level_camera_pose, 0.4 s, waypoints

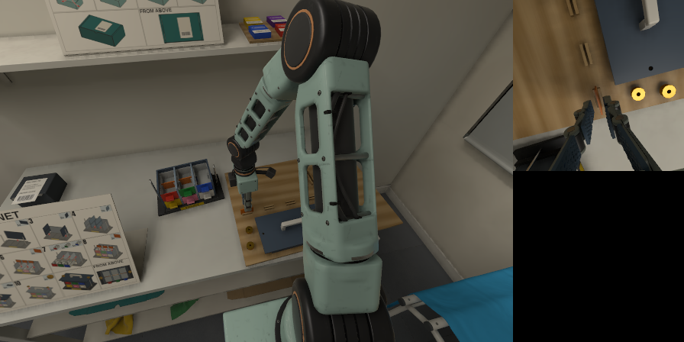R -35 666 457, 0 100 0, 26 0 -97, 20. Base. Head -12 47. Camera 740, 0 73 68, 100 0 0
R491667364500600500526500403020 B500500500 E500500

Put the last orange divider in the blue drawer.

R491673364500600501525501403020
